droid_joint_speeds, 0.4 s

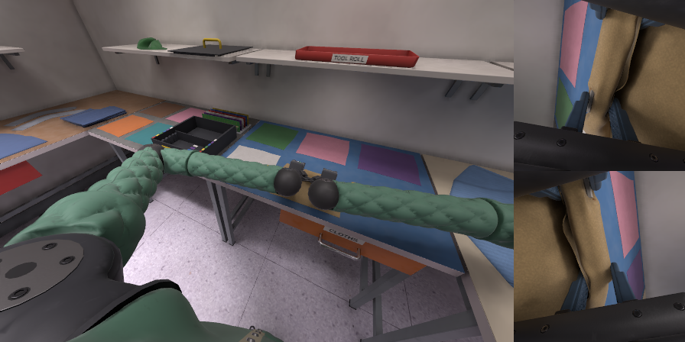R joints 78 33 -97 129 14 -97 9, 692 -14 795, 86 -4 -50, 50 -3 86, 32. L joints 66 45 -83 133 10 -86 -7, 697 96 795, 86 -4 -50, -50 3 -86, 31. Torso joints 500. Base. Camera 139 36 1267, 69 31 -65, 41 -91 0

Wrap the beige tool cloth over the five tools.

[0.00, 0.00, 0.00, 0.00, 0.00, 0.00, 0.00, 0.75, 0.00, 0.00, 0.00, 0.00, 0.00, 0.00, 0.00, 0.76, 0.000, 0.000, 0.000, 0.000]
